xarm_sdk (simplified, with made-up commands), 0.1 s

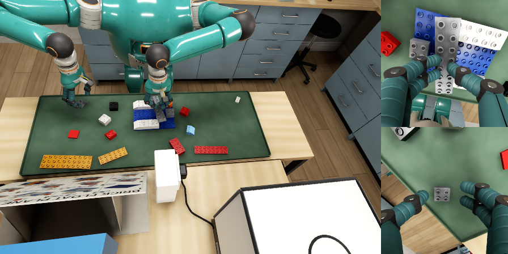R 425 -265 66, 1 0 -100, 84 -54 1, 44, tips 0 -31 146, 12 29 146, -12 30 146. L 479 15 74, 0 1 -100, 19 -98 -1, 7, tips 0 12 145, 12 -13 146, -12 -13 147. Base. Camera 1027 -29 778, -52 18 -83, 15 98 12
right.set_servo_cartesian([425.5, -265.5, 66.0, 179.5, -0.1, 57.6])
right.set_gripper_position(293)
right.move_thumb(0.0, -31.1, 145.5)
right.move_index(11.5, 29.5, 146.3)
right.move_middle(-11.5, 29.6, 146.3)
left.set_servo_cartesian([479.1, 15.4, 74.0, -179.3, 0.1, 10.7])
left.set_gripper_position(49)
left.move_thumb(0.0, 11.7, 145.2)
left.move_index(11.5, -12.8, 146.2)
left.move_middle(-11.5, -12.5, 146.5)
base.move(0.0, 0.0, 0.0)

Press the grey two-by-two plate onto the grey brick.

right.set_servo_cartesian([411.7, -286.2, 66.0, 180.7, 0.1, 52.9])
right.set_gripper_position(294)
right.move_thumb(0.0, -31.8, 145.3)
right.move_index(11.5, 30.0, 146.2)
right.move_middle(-11.5, 30.1, 146.2)
left.set_servo_cartesian([480.4, -13.3, 71.8, -179.7, -0.2, 2.1])
left.set_gripper_position(0)
left.move_thumb(0.0, -7.3, 135.3)
left.move_index(11.5, 1.2, 140.2)
left.move_middle(-11.5, 2.7, 140.1)
base.move(0.1, 0.0, 0.0)
